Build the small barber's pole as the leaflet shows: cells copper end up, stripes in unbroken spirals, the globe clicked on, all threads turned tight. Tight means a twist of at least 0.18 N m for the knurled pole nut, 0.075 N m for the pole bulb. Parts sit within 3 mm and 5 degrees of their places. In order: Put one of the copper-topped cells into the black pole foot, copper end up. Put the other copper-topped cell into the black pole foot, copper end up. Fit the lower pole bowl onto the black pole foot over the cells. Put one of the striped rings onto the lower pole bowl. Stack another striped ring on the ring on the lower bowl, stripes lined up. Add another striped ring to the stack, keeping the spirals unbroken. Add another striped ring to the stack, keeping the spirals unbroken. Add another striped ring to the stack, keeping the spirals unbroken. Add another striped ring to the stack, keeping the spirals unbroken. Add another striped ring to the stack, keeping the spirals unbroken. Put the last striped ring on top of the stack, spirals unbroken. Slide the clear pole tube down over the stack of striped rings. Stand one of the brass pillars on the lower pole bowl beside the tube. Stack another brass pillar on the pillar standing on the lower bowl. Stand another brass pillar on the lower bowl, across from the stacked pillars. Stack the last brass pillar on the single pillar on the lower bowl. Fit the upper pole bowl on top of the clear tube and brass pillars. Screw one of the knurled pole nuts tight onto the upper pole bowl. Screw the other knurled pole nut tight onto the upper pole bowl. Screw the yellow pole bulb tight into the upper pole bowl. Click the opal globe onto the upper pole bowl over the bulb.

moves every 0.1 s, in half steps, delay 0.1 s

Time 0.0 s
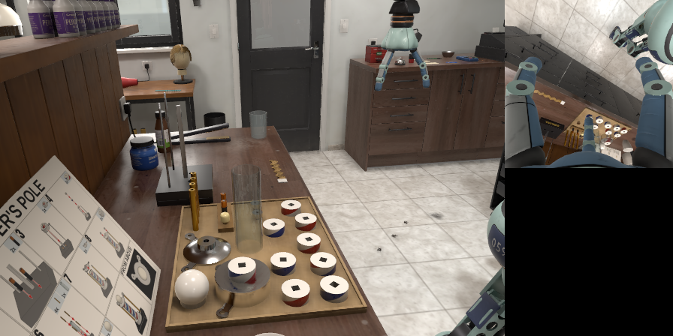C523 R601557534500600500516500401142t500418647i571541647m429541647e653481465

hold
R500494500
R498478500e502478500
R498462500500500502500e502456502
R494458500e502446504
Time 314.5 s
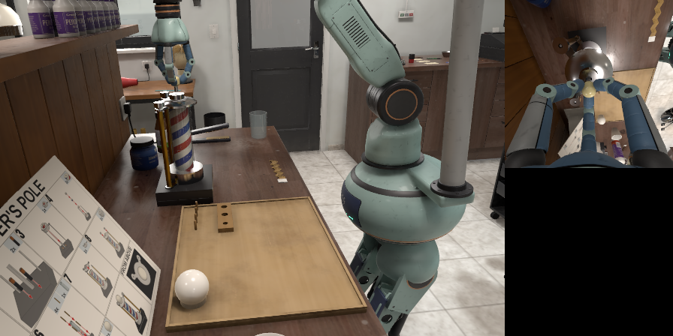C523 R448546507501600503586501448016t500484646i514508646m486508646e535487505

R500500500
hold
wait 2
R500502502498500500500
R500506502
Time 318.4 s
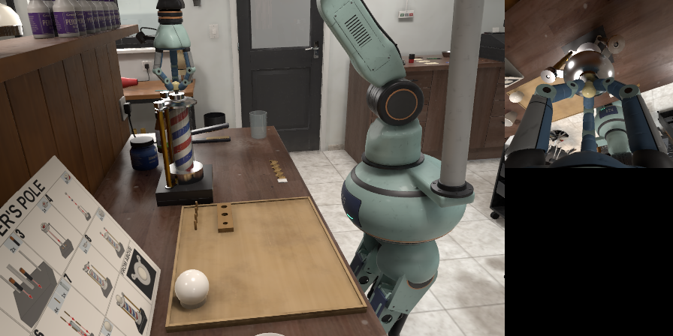C523 R448549507498600502583501556016t500484646i514508646m486508646e537486506

R500504500500566500500
hold
R500504500500504500500
hold
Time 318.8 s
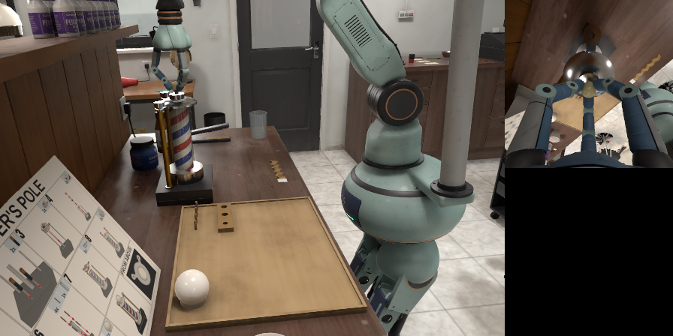C523 R448549507498600503598501520016t500484646i514508646m486507646e537486505

Rt500507497i490495495m508495496
Rt500502499i496498499m503498499
Rt500499500i501501500m499500500
Rt500497500i503502500m497502500
Rt500496500i504502500m496502500
hold
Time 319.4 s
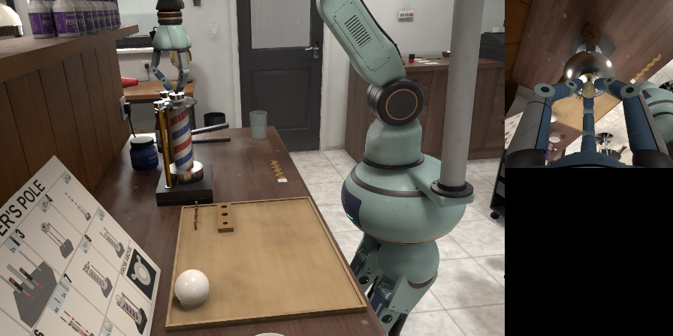C523 R448550507498600503598501519021t500481646i516509646m484508646e537486505

Ri503502500m497502500
Rt500498500
R500498500500492498500
R500496500500454498500t500498501m499501501
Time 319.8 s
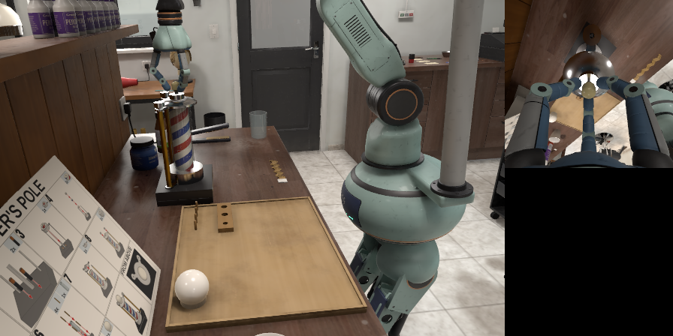C523 R448550507499600503598501520028t500478646i519511646m481510646e537486505

R498496500500412498500
R500496500500394498500
R500498500500390498500
R500498500500390498500
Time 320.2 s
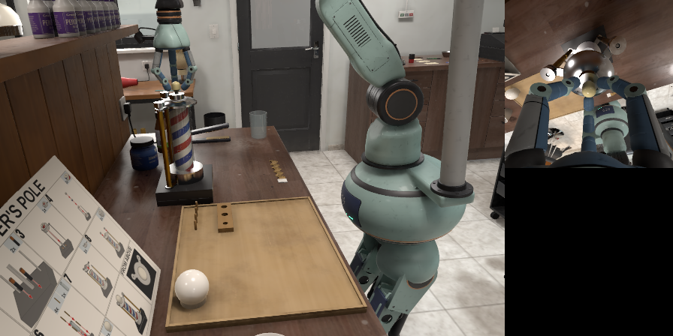C523 R448549507499600502565499576030t500476647i520511646m480511647e536486506

R500498500500390498500
R500500500500390500500
R500500500500388500500
R500498500500388500500
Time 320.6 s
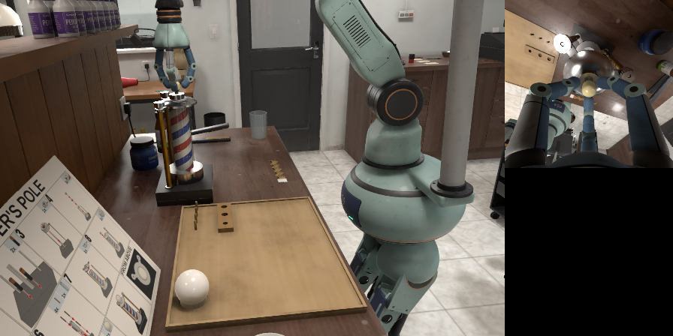C523 R448549507499600501487499599030t500476647i520511646m480511647e536486506

R500498500500390498500
R500500500500390498500
R500502500500390500500
R500500500500390502500
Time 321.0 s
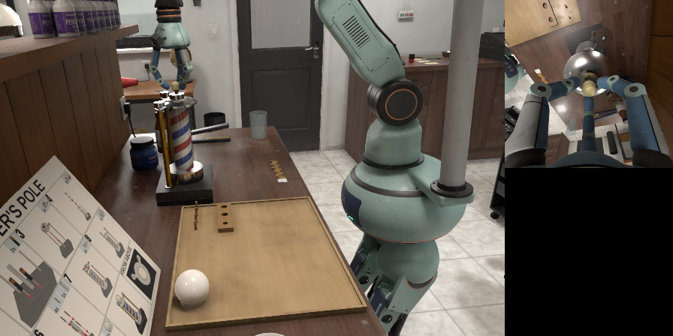C523 R448549507500600500417500556030t500476647i520511646m480511647e536487506

R500500500502390500500
R500500500502388500500
R500500500500392500500
R500500502500392500500
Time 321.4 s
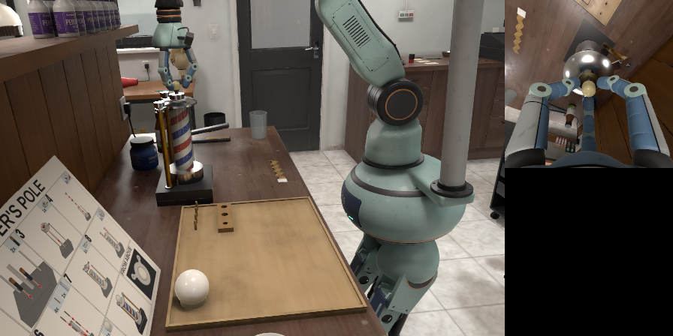C523 R448549507500600500403500476030t500476647i520511646m480511647e536487506

R500500500502388500500
R500500500502390502500
R500500500502388502500
R500500500502390500500
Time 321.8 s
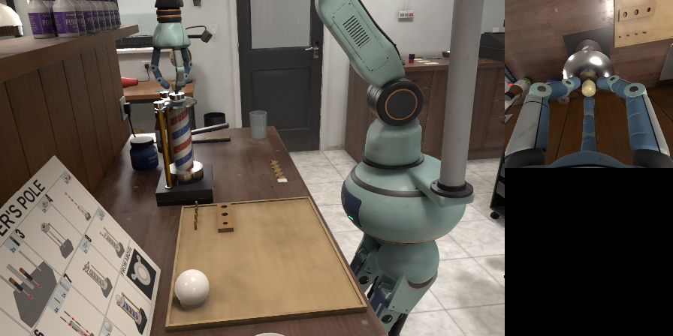C523 R448549507499600500453500412030t500476647i520511646m480511647e536486506

R500500500502390500500
R500500500500390500500
R500500500500390500500
R500500500502390500500
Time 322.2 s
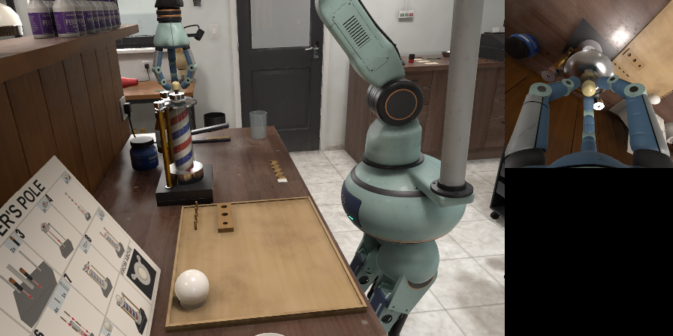C523 R448549507500600500536500407030t500476647i520511646m480511647e536486506

R500500500502390500500
R500502500500388500500
R500504500500396502500
R500504500500436502500
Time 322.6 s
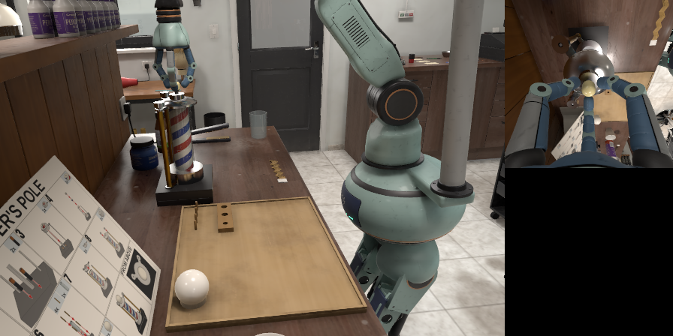C523 R448549507500600500593500464030t500476647i520511646m480511647e536487506

hold
hold
hold
Rt500506500i497498501m505498500
hold
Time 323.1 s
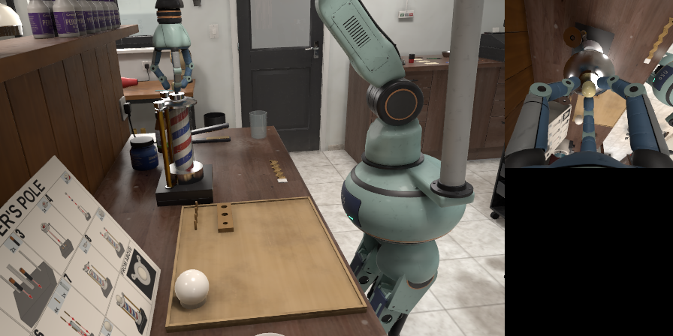C523 R448549507500600499598500481030t500477647i520511646m480511647e536486506

Rt500506500i496498500m505497500
Rt500506500i495497500m505497500
Rt500501500i495497500m505497500
Ri495497499m501499499
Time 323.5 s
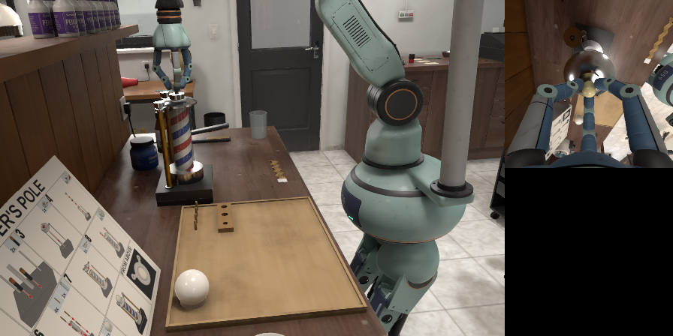C523 R448549507499600499598500481019t500483648i516509647m485509647e536486506

Rt500506497i495497497m506496497
Rt500511495i490495494m511494494
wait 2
R500498500500524500500
R500498500500570500500m510493494
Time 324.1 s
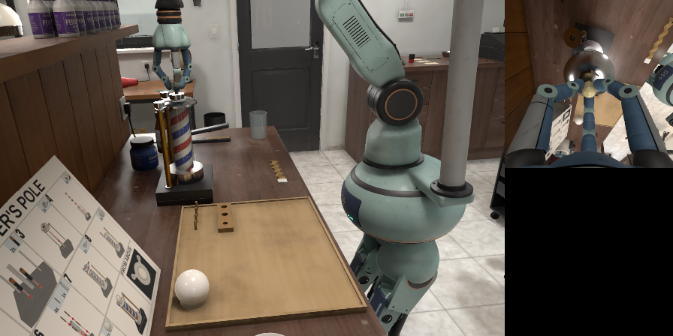C523 R448549507500600499598500479016t500484647i514508647m486508647e536486506

R502500500500602500500
R502500498500610500500t500510496i489494494m511492494
R500498498500612500500t500511495i488493493m513492493
R500498498498610500500t500512495i486493493m514491492
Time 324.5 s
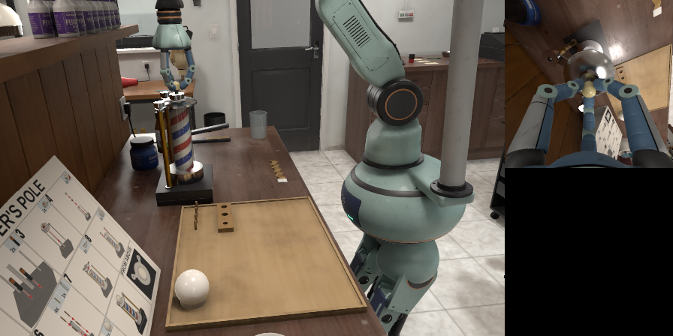C523 R448549507499600500558501418016t500484647i514508646m486508647e536486506

R500500498498612500500
R500500500498612500500
R500500498500612500500
R500500498500610500500
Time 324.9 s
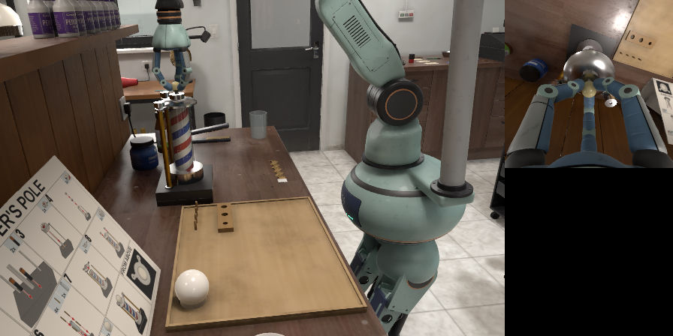C523 R448549507499600501476500403016t500484647i514508647m486508647e536486506

R500500498498610500500
R500500498498610500500
R500500498498610500500
R498500498500610500500
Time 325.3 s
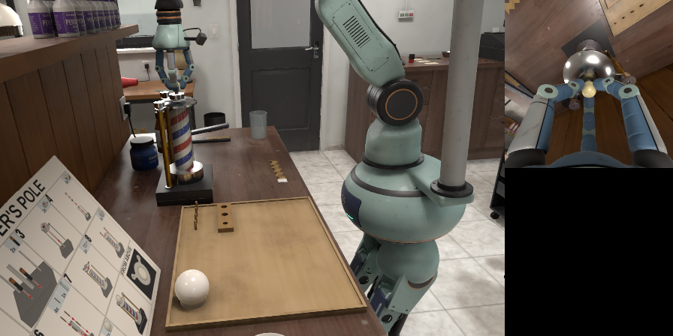C523 R448549507500600501412500453016t500484647i514508646m486508647e536487506

R498500500500610500500
R498500500498610500500
R498500500498612502500
R500500500500612502500
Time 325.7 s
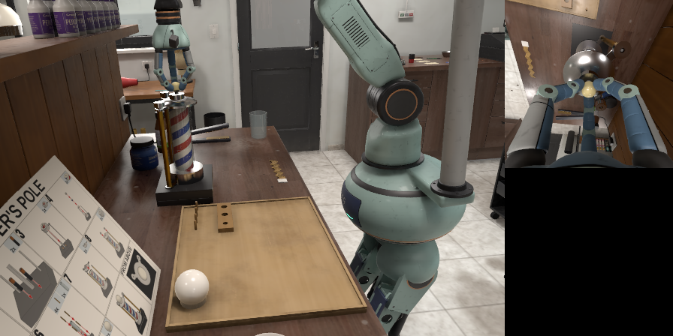C523 R448550507501600501406501535016t500484647i514508647m486508647e535487506

R500500500500612500500
R498500500498610500500
R498500500500610502500
R500500500500612500500
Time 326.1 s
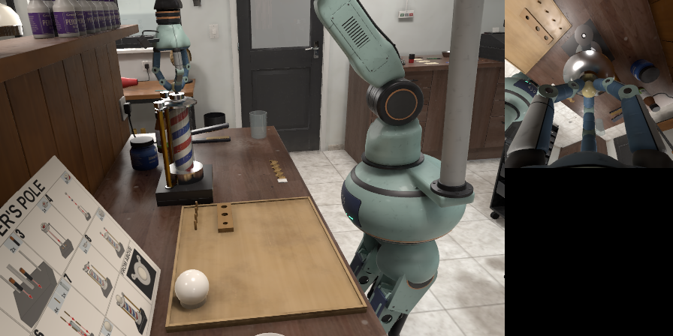C523 R448550507501600500464500593016t500484647i514508647m486508647e535487506

R500500500500610500500
R500500500500612500500
R500500500500612502500
R500500502500612502500
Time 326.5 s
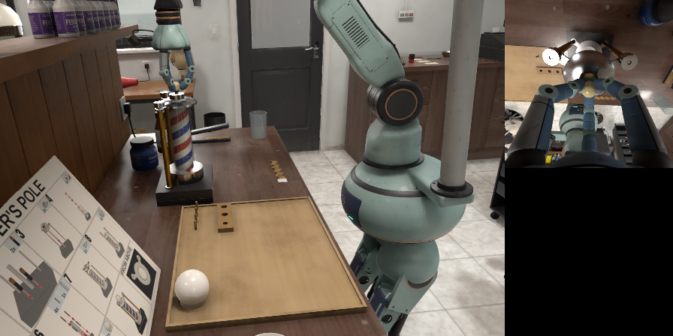C523 R448550507501600500546500589016t500484647i514508647m486508647e535487506

R500500500500610500500
R500500500498612500500i486493492m513490492
R500500500498588500500
R502500500500542500500
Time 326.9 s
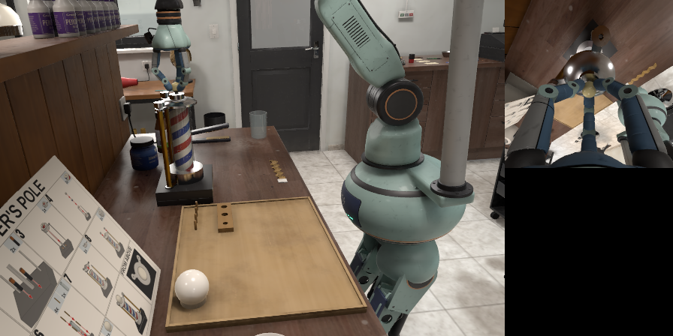C523 R448550507500600499596500526016t500484647i514508647m486508647e536487506

hold
R500498500t500508496i491495495m509492495
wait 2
Rt500505498i495497497m505496497
Rt500501500i499500500m501500500
Rt500498500i502501500m498501500
Rt500496500i503502500m497502500
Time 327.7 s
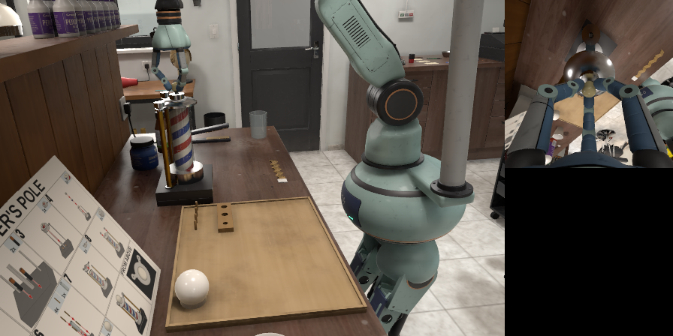C523 R448550507500600500599500517018t500483647i515509647m485509647e536487506

Rt500493499i506504499m494503499
Ri504503500
Rt500497500m497502500
Ri501500500
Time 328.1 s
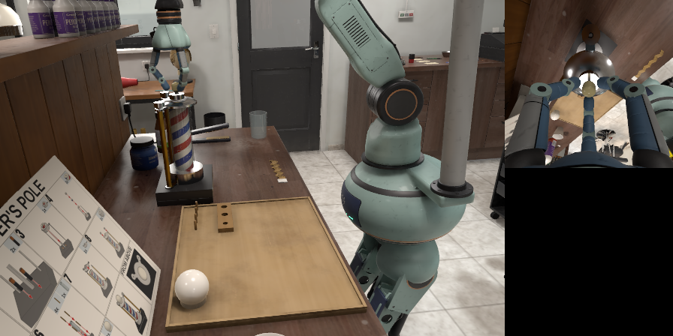C523 R448549507500600500599500517030t500476647i520512646m480511646e536487506

R500500500500474500500
R500498500500430500500
R500498500502400500500
R500498500502392500500
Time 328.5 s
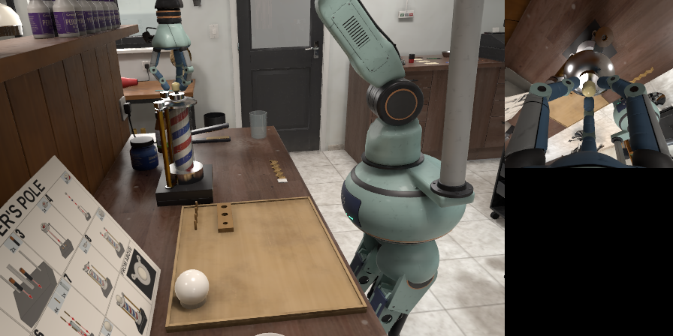C523 R448549507500600500587500549031t500476647i520512646m479512647e536487506

R500498500500388500500
R500500500500388500500
R500500500502388500500
R500500500502388500500
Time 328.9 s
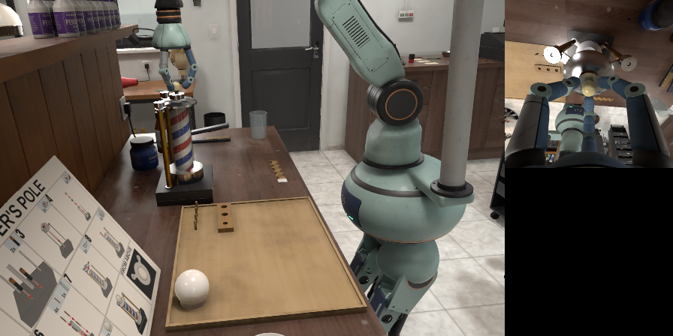C523 R448549507500600500520500598031t500476647i521511646m479512647e536487506

R500500498500390500500
R500500500500390500500
R500500500500390500500
R500500500500390500500
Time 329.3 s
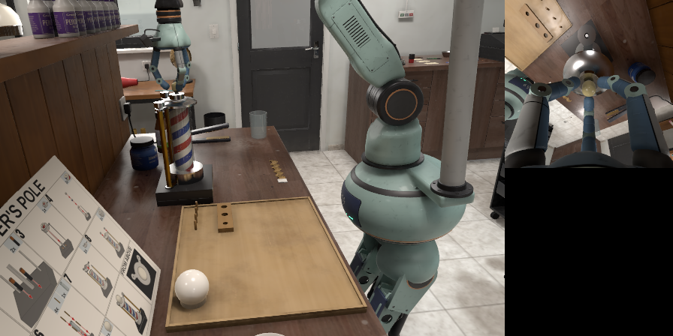C523 R448549507500600500440499580031t500476647i521511646m479512647e536487506

R500500500502390500500
R500500500502388500500
R500500500500388498500
R500500500500390498500
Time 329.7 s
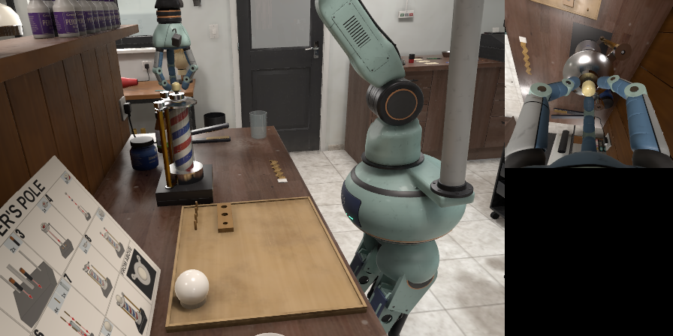C523 R448549507500600500400500509031t500476647i521511646m479512647e536486506

R500500500502390500500
R500500500502388500500
R500500500500388500500
R500500500500388500500
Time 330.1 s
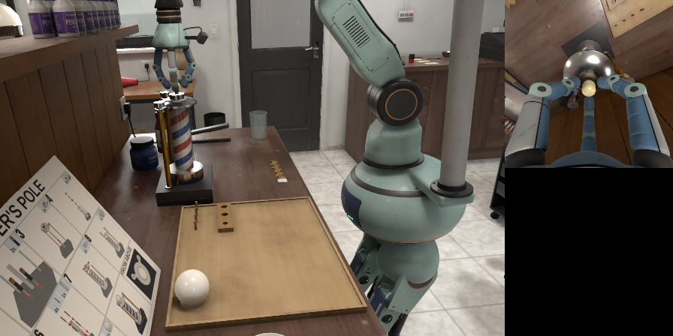C523 R448549507500600501427500431031t500476647i521511646m479512647e536487506

R500500500502390500500
R500500500502390500500
R500500500500388500500
R500500500500390500500
